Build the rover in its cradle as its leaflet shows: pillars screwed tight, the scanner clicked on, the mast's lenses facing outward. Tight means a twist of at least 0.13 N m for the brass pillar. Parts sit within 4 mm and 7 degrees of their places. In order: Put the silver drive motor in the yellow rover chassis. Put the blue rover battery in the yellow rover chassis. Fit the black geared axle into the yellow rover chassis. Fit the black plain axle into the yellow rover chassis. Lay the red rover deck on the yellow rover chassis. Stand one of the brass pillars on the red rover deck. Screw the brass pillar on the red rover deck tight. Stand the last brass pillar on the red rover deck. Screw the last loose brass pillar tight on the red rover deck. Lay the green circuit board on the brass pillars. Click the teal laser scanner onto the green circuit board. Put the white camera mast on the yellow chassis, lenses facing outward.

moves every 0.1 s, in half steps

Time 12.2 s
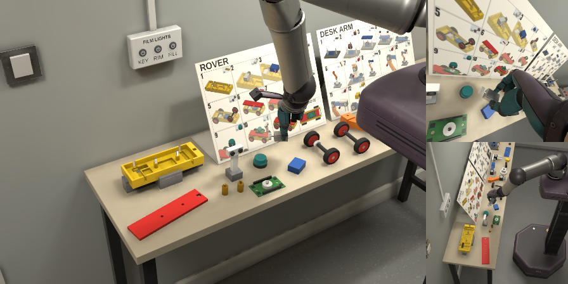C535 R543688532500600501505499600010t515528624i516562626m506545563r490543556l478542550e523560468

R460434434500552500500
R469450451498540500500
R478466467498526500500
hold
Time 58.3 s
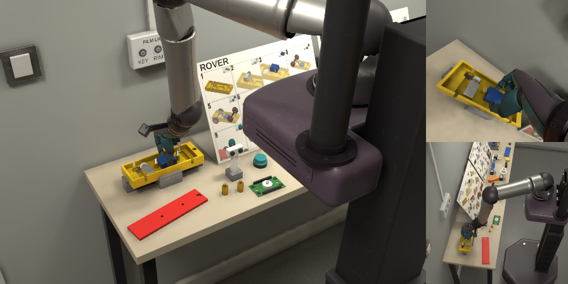C535 R461703523500600499450501587018t515525624i515570626m506545563r490543556l478542551e476566478

hold
R502500500
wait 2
Rt501507499i500492499
R502496500t501500500i500499500
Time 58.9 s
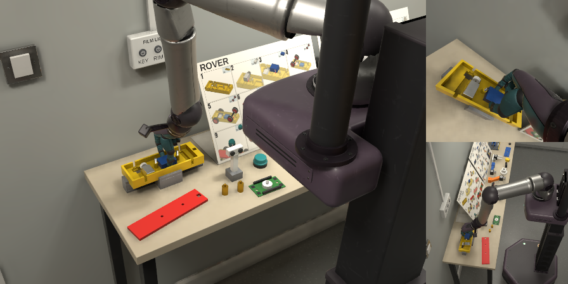C535 R461704523500600499450501587018t515524624i515570625m506545563r490543556l478542551e476567479

Rt500498500i500502500
R504494499t500497500i501503500
hold
R504494499
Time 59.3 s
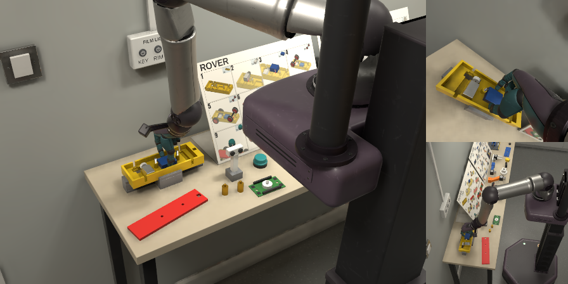C535 R461703523500600499450501587022t515521624i516573626m506545563r490543556l478542551e476566479

R502496500t500499500m500499502r500499502l500499501
hold
Rt500499500
Rl500500501
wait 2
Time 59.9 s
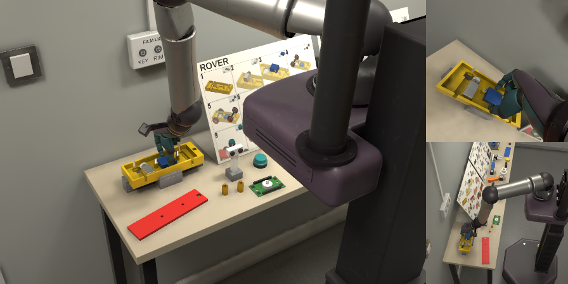C535 R461703523500600499450501587023t515521624i516574626m506544565r490542558l478541552e476566479

R504478499l501500500
R506456499
R517424503m500500501l501500501
R538406508i499500500m500500505r500500502l501498502
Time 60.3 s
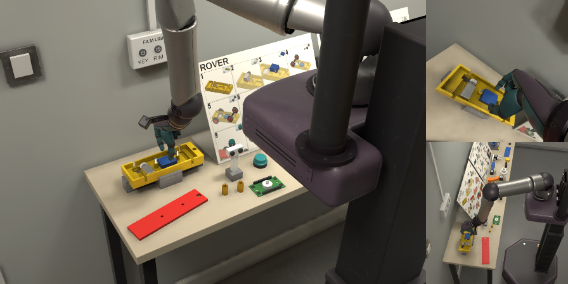C535 R462696523500600500450500587023t515520624i516574626m506544565r490542558l478541553e477561478

R576414517m500500506l501497503e542414533
R614440525500502500500m500500506r500497504l500499505
R644470532m500500505r500497504l500500504
R654490534m500500502r500498504
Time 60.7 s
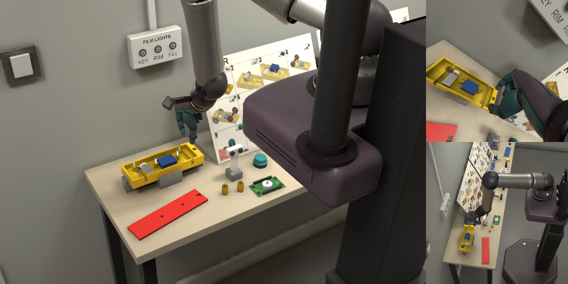C535 R479686527500600500451500587023t515520624i515574626m506543572r490539563l478539557e485549486

R658498533m500500502l501500502
R658502533500502502500r500500502
R658502533e582516587
R658504533500504500500m500500501r500501501l500500501
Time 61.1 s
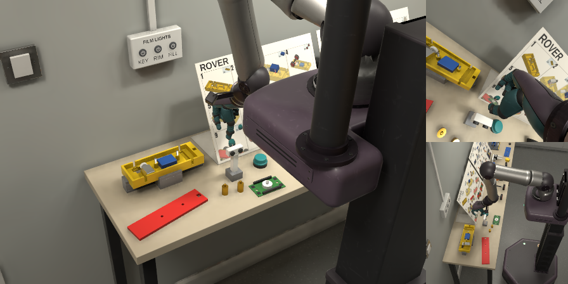C535 R504686533500600500452500588023t515520624i515574626m506543574r490539565l479539559e498550501

R658504533r500501501
R658504531
R660504533500502500500
R660504533
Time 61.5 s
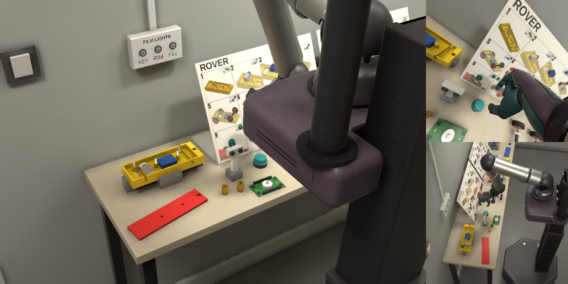C535 R529687538500600500453500588023t515520624i515574626m506543574r490540566l479539560e513553513

R660504533500504500500e609526556
R658504533e608526548
R656504534e605528541
R656506532500502500500e604530535
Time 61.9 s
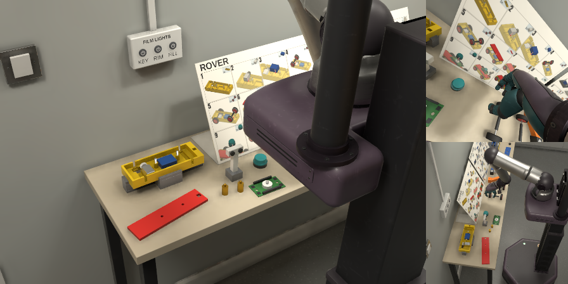C535 R554688543500600500454500589023t515520624i515574626m506543574r490540566l479539560e531557521

R645512529
R628520524500502500500
R588530517
R550536508
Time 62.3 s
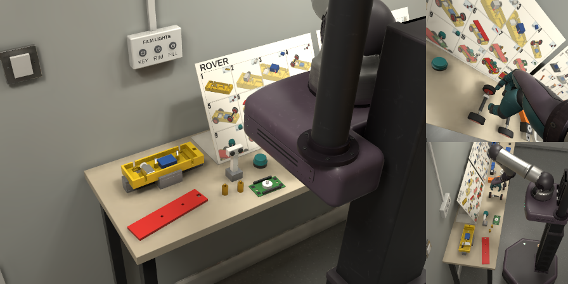C535 R574692547500600500455500589023t515520624i515574626m506543574r490540566l479539560e546563525

R519530503
hold
hold
hold
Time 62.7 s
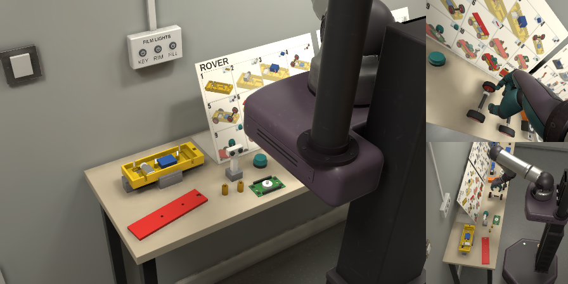C535 R575695547500600500455500589023t515520624i515574626m506543574r490540566l479539560e548567526

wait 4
R497498496
hold
hold
hold
